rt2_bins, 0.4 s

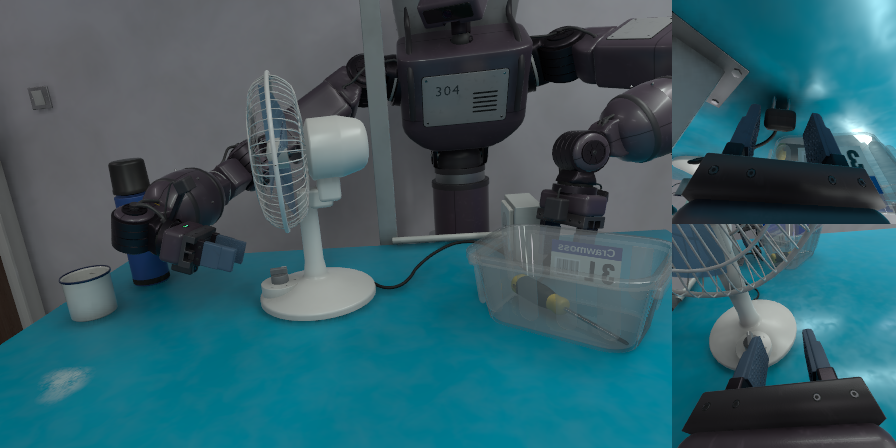R 743 -438 863, 0 95 -32, 99 4 12, 44. L 624 116 795, 13 -17 -98, 82 57 1, 54. Camera 1473 -136 1113, -95 -16 -27, -14 98 -11

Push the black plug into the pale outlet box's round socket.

0 128 128 128 128 128 128 135 128 128 128 120 124 128 108
